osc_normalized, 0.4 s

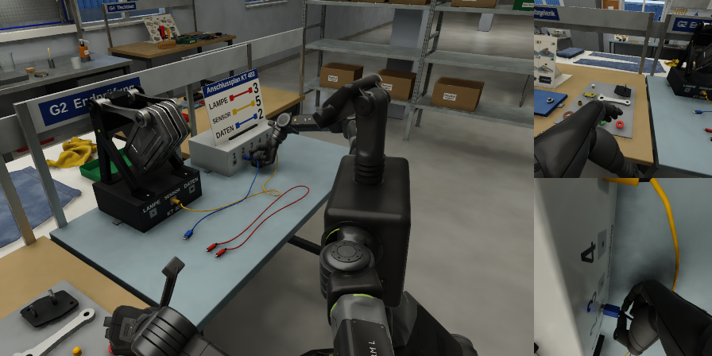R 509 -522 53, 69 70 -17, -17 -7 -98, 0, tips 17 35 106, 19 57 108, 7 43 74, -10 40 66, -21 39 60. L 379 369 172, 11 -63 -77, -98 -17 0, 96, tips 15 12 123, 21 -106 124, 4 -106 125, -13 -107 122, -28 -104 102. Base. Camera 20 753 757, 27 -82 -50, -95 -31 0

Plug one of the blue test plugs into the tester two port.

[0.013, -0.005, 0.002, 0.000, 0.000, 0.000, 1.00, 0.006, 0.046, -0.026, 0.011, -0.060, -0.033, -0.003, -0.001, -0.014, 0.000, 0.003, -0.006, -0.002, 0.000, -0.010, 0.000, 0.000, 0.000, 0.000, 0.000, 0.000, -1.00, 0.000, 0.000, 0.000, 0.000, 0.000, 0.000, 0.000, 0.000, 0.000, 0.000, 0.000, 0.000, 0.000, 0.000, 0.000, 0.000, 0.000, 0.000]
